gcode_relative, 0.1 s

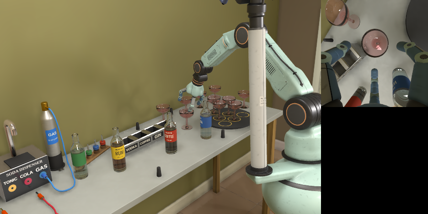R 618 252 150, 38 19 -90, -60 -69 -40, 93, tips 0 -63 146, 51 30 147, -36 21 147. Base. Camera -996 697 776, 92 -16 -35, -19 -98 -6

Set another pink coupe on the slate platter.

G91 G1 X0.0 Y0.3 Z-0.6
